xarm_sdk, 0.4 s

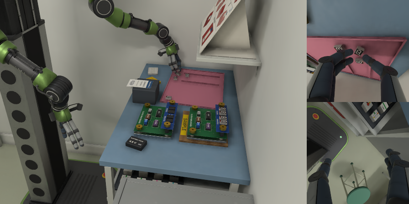R 147 -205 783, 26 -13 -96, 70 -65 28, 126, tips 0 -75 146, 12 74 147, -12 74 147. L 516 427 838, 38 -33 -86, 31 92 -22, 21, tips 0 20 145, 12 -19 147, -12 -18 147. Base. Camera 600 -1062 1503, -13 85 -51, 99 15 2
right.set_servo_cartesian([146.5, -204.5, 783.0, 163.7, -4.3, 48.4])
right.set_gripper_position(850)
right.move_thumb(0.0, -74.9, 145.6)
right.move_index(11.5, 73.7, 146.7)
right.move_middle(-11.5, 73.7, 146.7)
left.set_servo_cartesian([516.1, 426.9, 838.3, -165.8, 27.1, 167.8])
left.set_gripper_position(142)
left.move_thumb(0.0, 19.5, 145.0)
left.move_index(11.5, -19.4, 146.7)
left.move_middle(-11.5, -18.0, 146.6)
base.move(0.0, 0.0, 0.0)

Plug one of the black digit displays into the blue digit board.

right.set_servo_cartesian([146.8, -204.5, 782.9, 163.8, -4.4, 48.4])
right.move_index(11.5, 73.6, 146.7)
right.move_middle(-11.5, 73.6, 146.7)
left.set_servo_cartesian([515.1, 426.5, 844.5, -175.5, 9.9, 162.0])
left.set_gripper_position(147)
left.move_thumb(0.0, 20.3, 145.0)
left.move_index(11.5, -19.2, 146.7)
left.move_middle(-11.5, -18.5, 146.7)
